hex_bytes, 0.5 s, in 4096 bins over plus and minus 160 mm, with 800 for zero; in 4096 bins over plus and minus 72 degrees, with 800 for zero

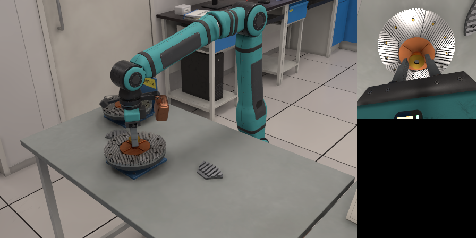R -174 659 1130, 0 100 0, -16 0 99, 44. Camera 753, -2 46 89, 100 4 0

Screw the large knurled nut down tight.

8008057FD8027FE7FAC63
